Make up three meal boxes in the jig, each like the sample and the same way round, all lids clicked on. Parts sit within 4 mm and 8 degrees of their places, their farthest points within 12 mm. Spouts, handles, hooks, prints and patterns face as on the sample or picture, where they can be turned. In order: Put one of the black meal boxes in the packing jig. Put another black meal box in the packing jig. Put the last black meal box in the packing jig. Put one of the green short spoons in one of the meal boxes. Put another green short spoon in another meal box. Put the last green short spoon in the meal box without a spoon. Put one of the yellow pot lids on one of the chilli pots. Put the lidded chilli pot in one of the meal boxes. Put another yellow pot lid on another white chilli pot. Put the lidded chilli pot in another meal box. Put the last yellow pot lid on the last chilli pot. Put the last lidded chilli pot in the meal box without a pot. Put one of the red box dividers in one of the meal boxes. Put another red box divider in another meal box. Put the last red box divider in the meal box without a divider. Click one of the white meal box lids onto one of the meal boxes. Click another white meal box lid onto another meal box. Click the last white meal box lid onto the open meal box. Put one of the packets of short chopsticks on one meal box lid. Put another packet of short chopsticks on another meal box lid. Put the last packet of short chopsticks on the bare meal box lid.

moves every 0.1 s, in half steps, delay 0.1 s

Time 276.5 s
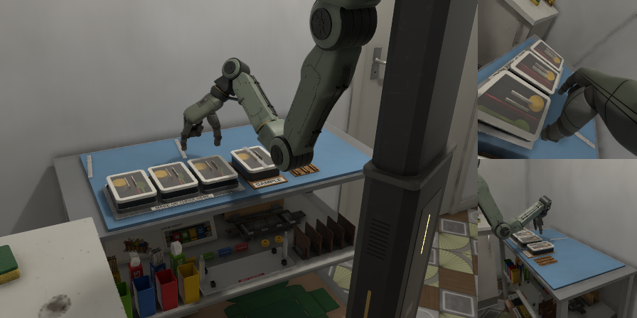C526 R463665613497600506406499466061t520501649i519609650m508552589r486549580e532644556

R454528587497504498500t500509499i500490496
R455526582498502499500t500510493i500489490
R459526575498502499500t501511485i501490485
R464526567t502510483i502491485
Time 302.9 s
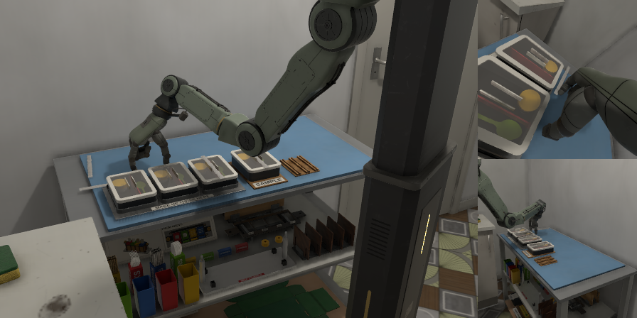C526 R424677601508600504409509460057t520504649i519608650m508552589r487549579e508634560

R472462488497530501500t500505500i500493499
R469484486497536501500t500507499i500490493
R469496486497536501500t500509493i501490487
R466496487498536503500t501512485i502490483
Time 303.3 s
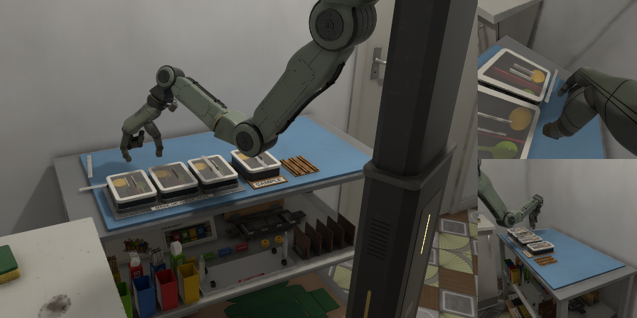C526 R418669599508600500402508481049t520508649i519600648m508552589r487549579e507634558

R468496488498538503500t502511482i503491488
R468496488498538503500t502508487i502491494
R468496488498536503500t501507493i501490498
R467498485499536502500t501509498i501493500
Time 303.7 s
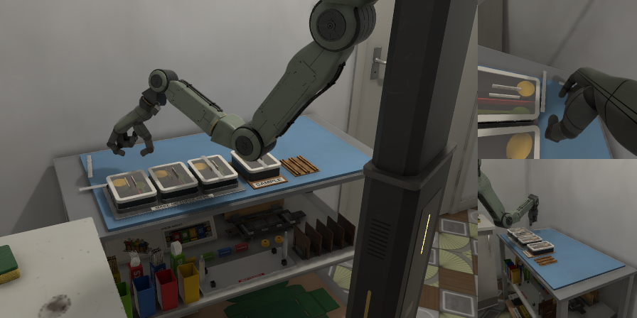C526 R411668596506600496401506509028t522522631i522587631m508552589r487549579e505635554

R469498486499536502500t500509499i501495500
R469496486500536504500i500496500
R469496486500536504500
R469496486500538504500t500501500i500498500
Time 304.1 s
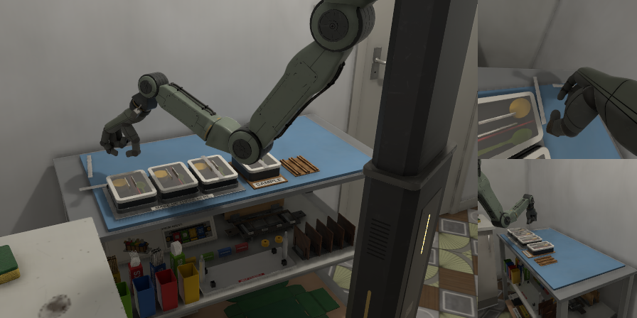C526 R404667593503600493407505536014t522532629i523579631m508552589r487549579e503635550

R467496485501538503500t500501500i500499500
R467496485501536503500t500502500
R467496485500536504500t500499500i500498500
R469498486500536504500t501502499i501496499m500500498r500500498
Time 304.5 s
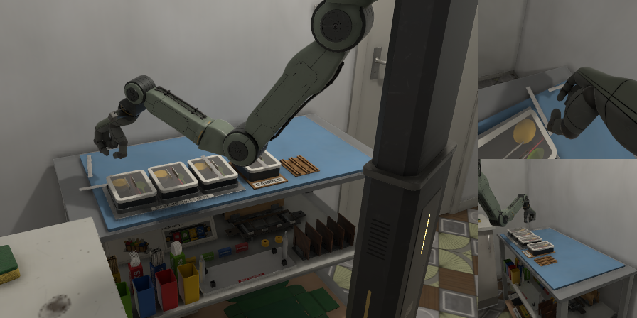C526 R395666590498600493423503564011t522535629i523577631m508552589r487549579e498634545

R469500486501536503500t500501500i500499500m500500501r500500501
R469504486501538503500t500502500i500501500r500500501
R467512485501538503500
R469524486501534503500
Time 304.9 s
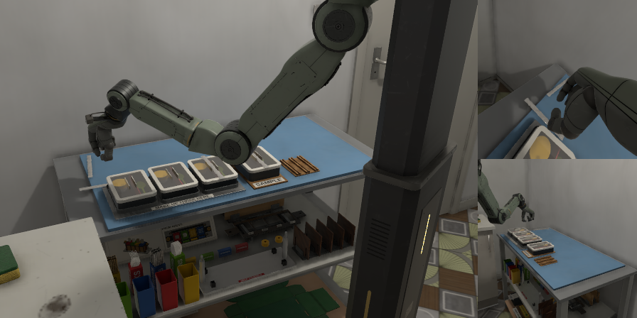C526 R389667587494600494441501581009t522535629i524575630m508552589r487549580e493631542

R473544487501530503500
R478560490501526503500
R487560495502516501500
R494546499
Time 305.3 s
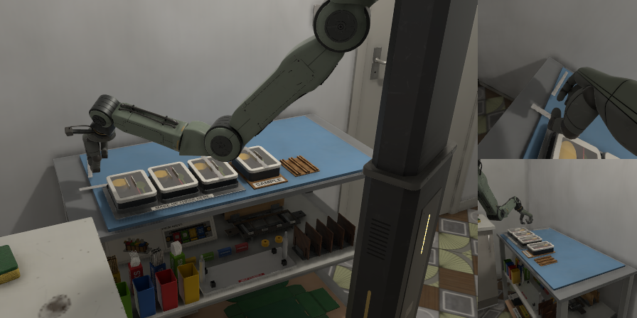C526 R382678584491600496463500593009t522536629i524576631m508552590r487549580e486626539

R501526498
hold
R500498500499500502500
hold
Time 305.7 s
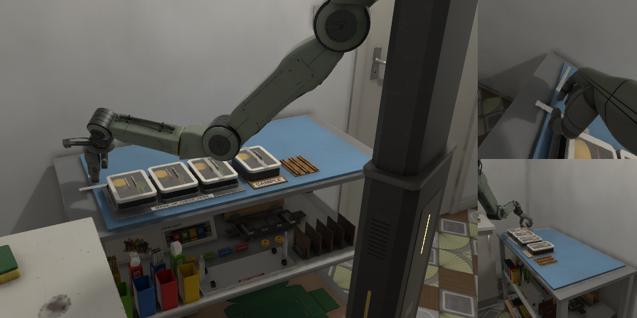C526 R382683584491600497464500593009t522536629i524576631m508552590r487549580e486627539

R500502500
R502514501
R502526501500498500500
R502530501
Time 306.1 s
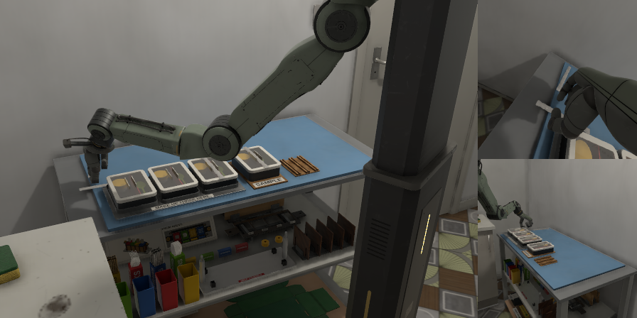C526 R382684584490599496464500593009t522536629i524576631m508552590r487549580e486627539

R499532502
R499530502
R500524500
R501514498
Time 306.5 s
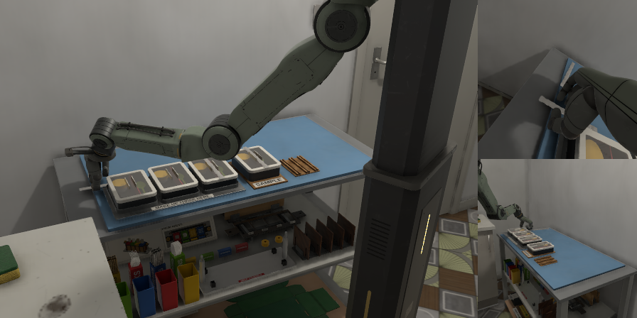C526 R382691585490599496464500593009t522536629i524576631m508552590r487549580e486626539

hold
hold
Rt500501500i500499500
Rt500504500i500496500
hold
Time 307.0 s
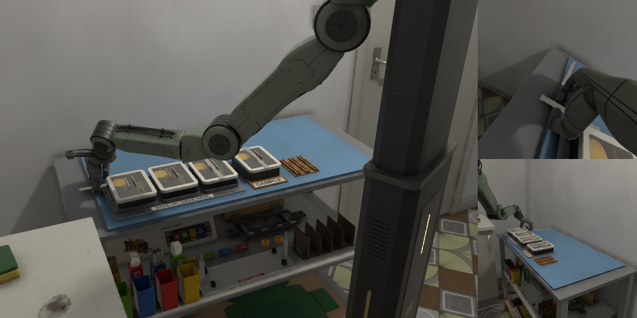C526 R382692584490599496464500593008t522537628i524576630m508552590r487549580e486626539

Ri500496500
Ri501496500
Rt500501501i501496501
Rt500502501i501496501
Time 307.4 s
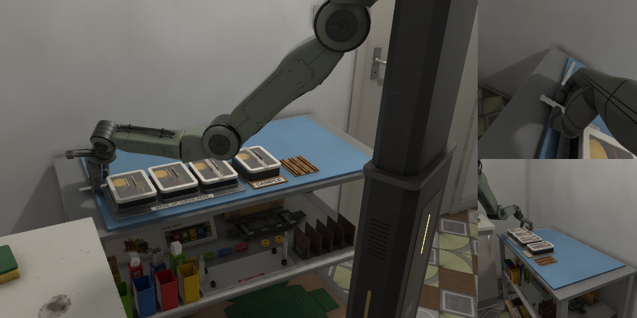C526 R382692585490599496464500593003t522540628i524572630m508552590r487549580e486626539

Rt500503500i500496500
Rt500504500i500495500
Rt500504500i500495500
Rt500499500i500499500
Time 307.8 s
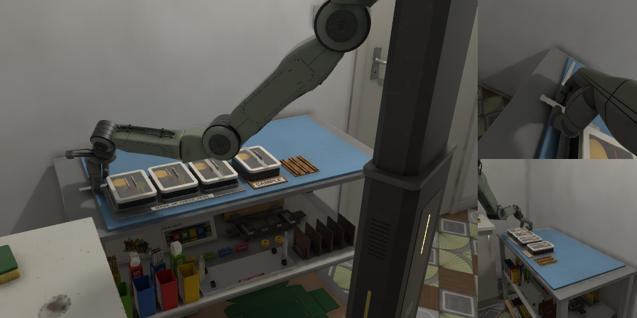C526 R382691584490599496464500593000t522542629i524568631m508552590r487549580e486626539

Rt500501498i500498498m500500498r500500499
Rt501503498i501497497m500499496r500500496
hold
Ri501496499m500500496r500500496
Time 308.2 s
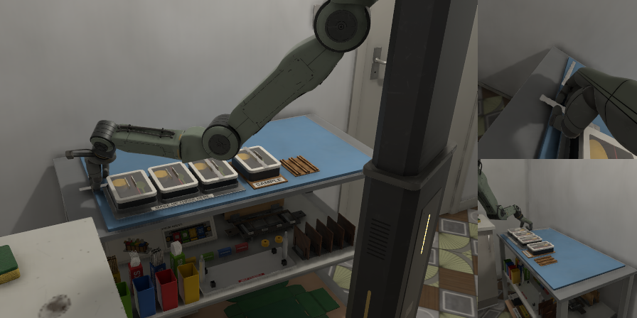C526 R382692585490599496464500593000t522542628i525568630m508552587r487549577e486626539

Rm500500496r500500497
Rm500500496r500500497
R501504498m500500496r500500497
R501496498t500504499m500500496r500501497
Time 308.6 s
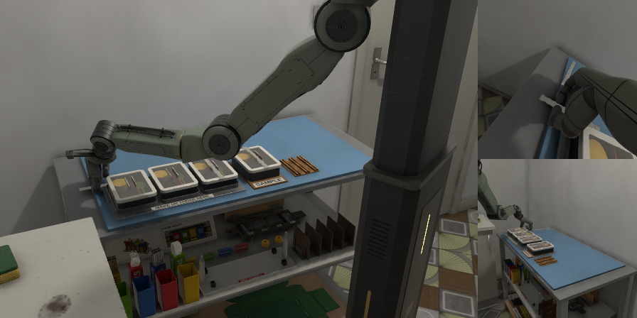C526 R382692585490599496464500593000t523542628i525568630m508552582r487549573e486626539

R501488498
R500482500i500496498m500501497r500501497
R500474500
R502458501
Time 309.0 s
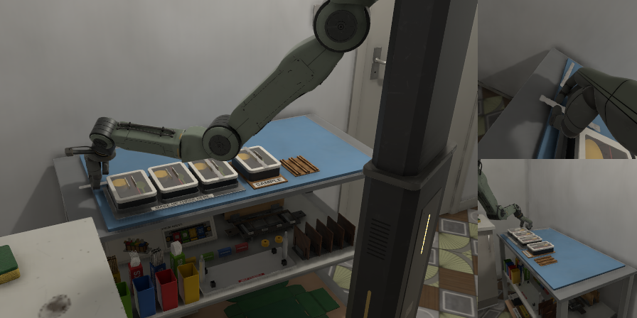C526 R382689584490599496464500593000t522542629i525568631m508552578r487550570e486627539

R503446499500496500500m500501499r500501499
R511446493500484500500
R522454485501472498500
R529472482501466498500
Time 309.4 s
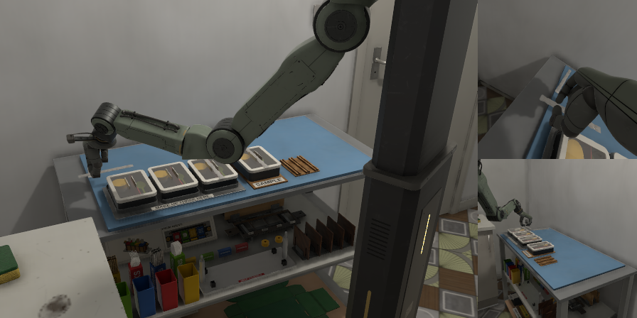C526 R384678583490599496456500590000t522542629i524568631m508554577r487551569e488629539

R529486482500464500500
R528494479498462499500
R528494479498462499500
R529492482500462500500
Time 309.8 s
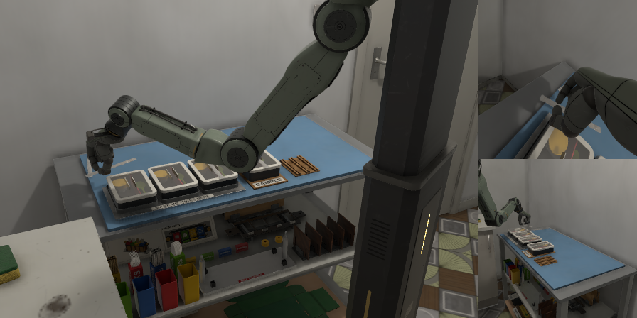C526 R390674579493600493433500574000t522542629i524568631m508554577r487551569e498635538

R530492480500462500500
R528492479498464499500
R528494479498464499500
R528494479500462500500
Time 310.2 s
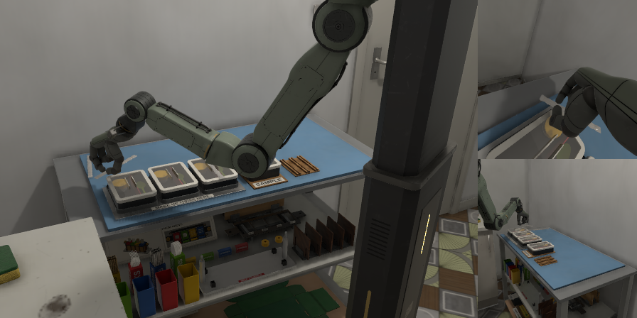C526 R397672574495600492415500552000t522542629i524568631m508554577r487551569e505639539

R529492482500462500500
R530492480498464499500
R530494480498464499500
R527492481498462499500
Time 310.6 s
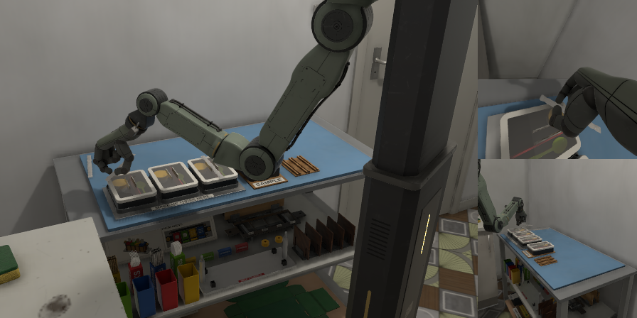C526 R403671570497600491403499526000t522542629i524568631m508554577r487551569e510641540

R528494479499462497500
R528494479499462497500
R528494479498462499500
R530492480500464500500
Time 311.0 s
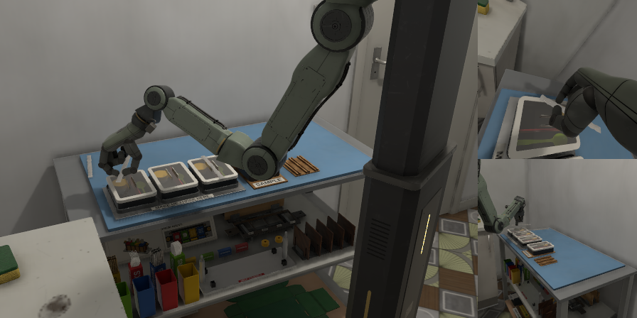C526 R410669565500600491400500496000t522542629i524568631m508554577r487551569e512642541

R530492480500464500500
R528496479498462499500
R527504481498464499500
R520516486499474497500
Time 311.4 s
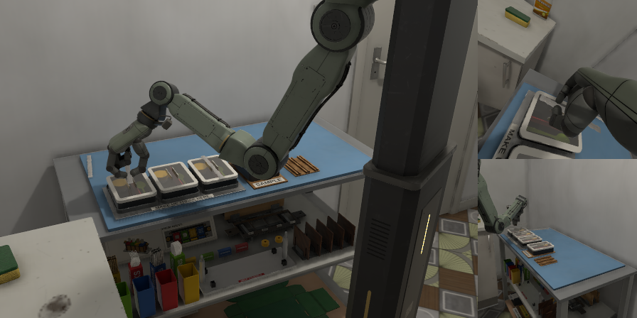C526 R416668560502600492405499468000t522542629i524568631m508554577r487551569e513642542

R512524491499482497500
R506516494
R503506499
hold
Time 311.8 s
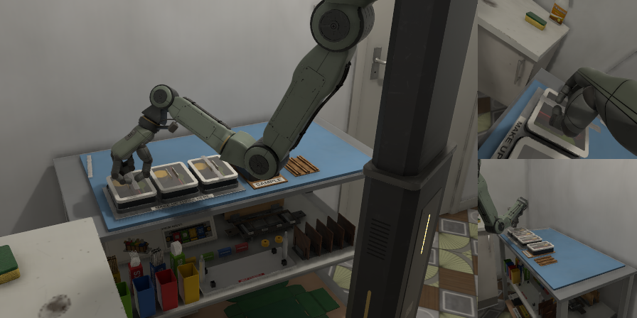C526 R419672559504600492409500458000t522542629i524568631m508554577r487551569e514643542

R500500500500500500500
R500502500
R497510501498500499500
R497518501497500498500
R500520500496500500500
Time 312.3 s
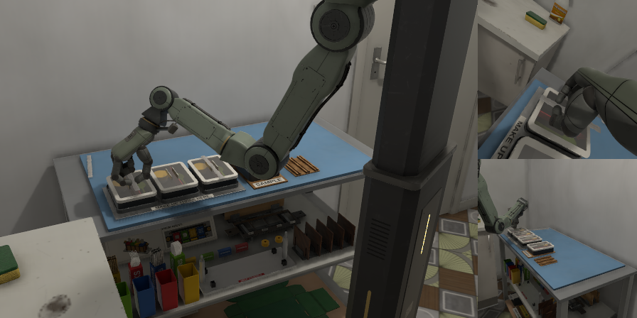C526 R419674559505599491409500458000t522542629i524568631m508554577r487551569e514642543

R500520500
R500518500500500500500
R500516500
R501510498
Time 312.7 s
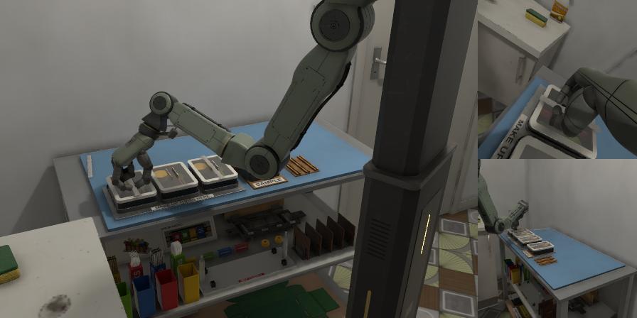C526 R419678559505599490409500458000t522542629i524568631m508554577r487551569e514643542

hold
R500500500
hold
Rt500503499i501497499
Rt500501500i500499500
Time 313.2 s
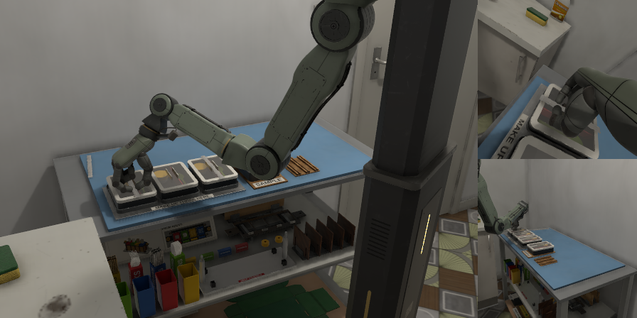C526 R419679558505599490409500458000t522542629i524568631m508554577r487551569e515643542

Rt500499500i500501500
hold
Rt500499500i500502500
Rt500498500
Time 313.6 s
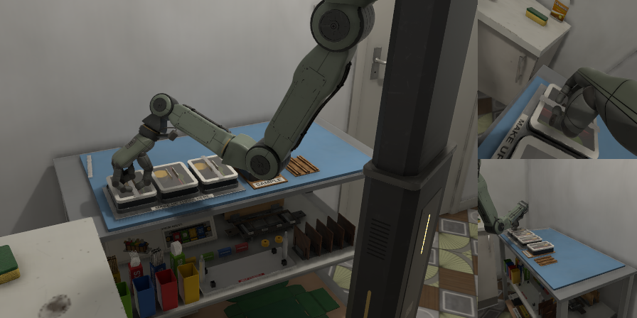C526 R419679558505599490409500458001t522541629i525569631m508554577r487551569e515643542

Rt500496500i499503500
Rt500494500i499508500m500499504r500499503
Ri499508500m500500507r500499506
Rt500498500i499505500m500500507r500499506
Rt500501500m500500507r500499507
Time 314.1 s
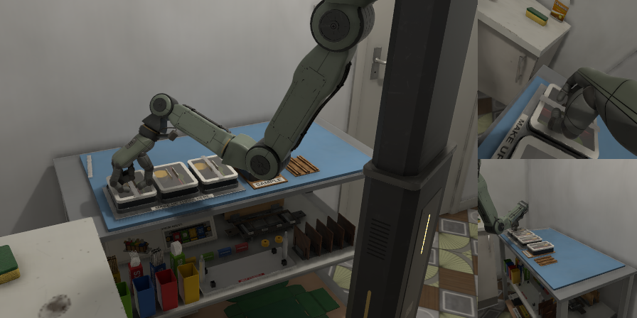C526 R419679558505599490409500458010t522536629i524576631m508553582r487550573e515643542

Rt500501500m499499507r500499506
Rt500502499i500497499m500499503r500499503
Rt501503498i501495498m500500497r500500497
Rt501503499m500500496
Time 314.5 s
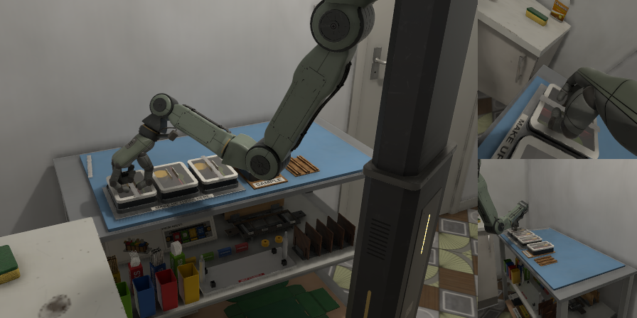C526 R419679558505599490409500458008t522537628i524576630m508552588r487549579e515643542

R500496500t500500501i500501501m500500502r500500502
R500480500m500500503
R499458502
R489438512m500500502
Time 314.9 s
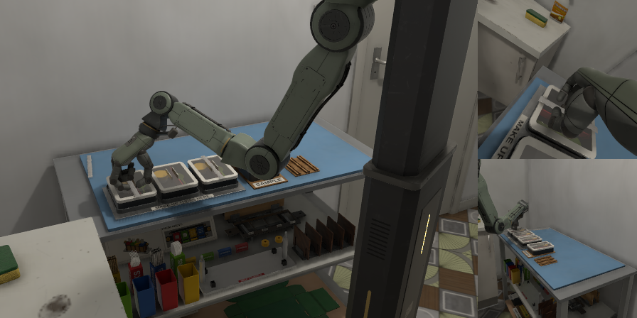C526 R419676558505599490409500458007t522538629i524575631m508552588r487548579e514643542

R476428525502502501500t500498500i500501500
R459434546504504500500
R443444562504506500500
R437448570503506502500
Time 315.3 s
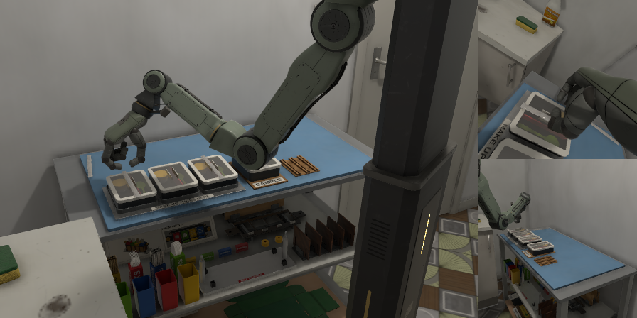C526 R412661566504600492408500460009t522536629i524576631m508552590r487549580e506638547

R437450570505506503500
R438452568507506504500
R438452568507506504500
R437450570507506504500
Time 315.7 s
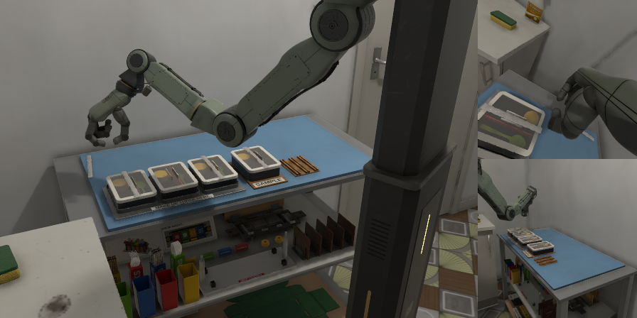C526 R398650581502600495407500464009t522536629i524576631m508552590r487549580e493626557

R437450570507506504500
R437452570508506502500
R438454568508506502500
R443456562507504504500
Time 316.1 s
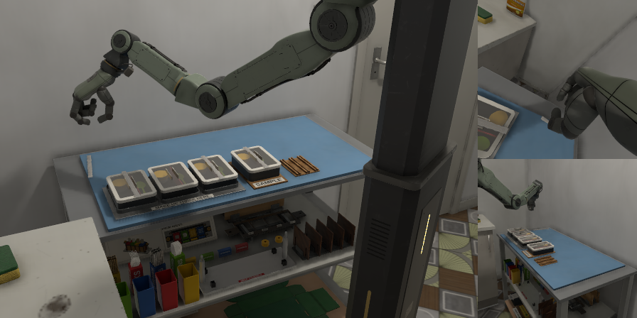C526 R384640597501600499405501468009t522536629i524576631m508552590r487549580e481609567

R448460558505504503500
R456468548505504503500
R466474535505504503500
R479486520
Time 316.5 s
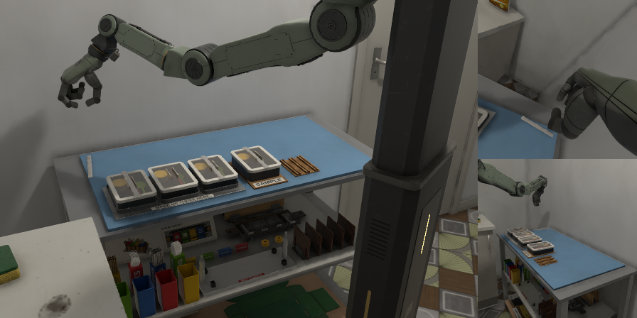C526 R373632609500600502405501470009t522536629i524576631m508552590r487549580e472588574

R491494508
hold
hold
hold
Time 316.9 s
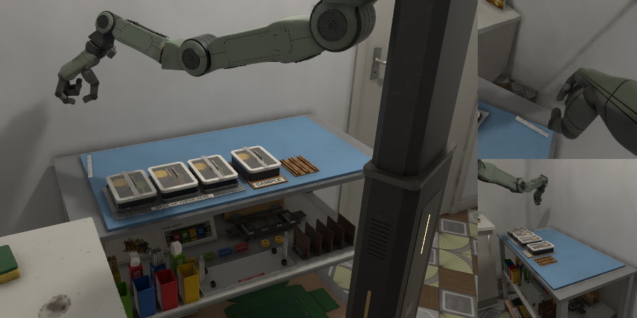C526 R371630611500600503404501471009t522536629i524576631m508552590r487549580e470582576

hold
hold
R500506500e503512499
R500516500e503522499
R500528500e503530499
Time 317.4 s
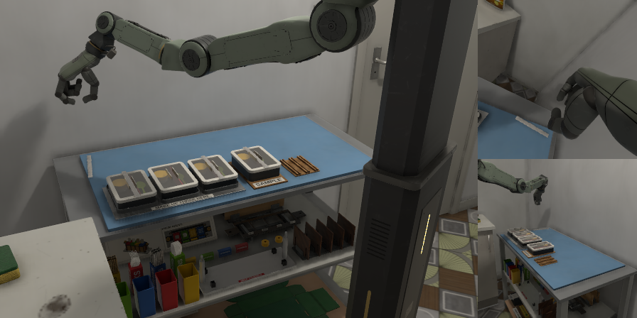C526 R371631611499600503404500471009t522536629i524576631m508552590r487549580e470584576

R500536500e500536500
R500544500e503546499
R500552500e503548499
R500556500e503548499
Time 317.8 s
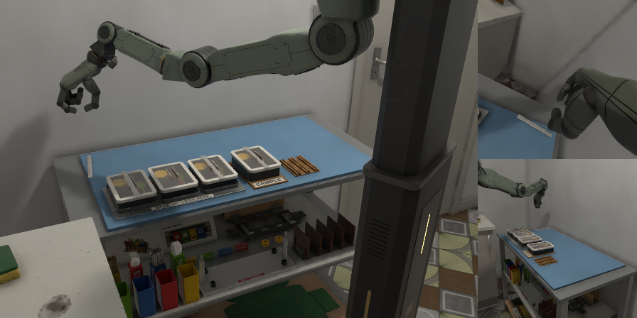C526 R371639611499600503404500471009t522536629i524576631m508552590r487549580e470592575

R500552500e503548499
R500544500e500546500
R500542500e500546500
R500544500e500546500
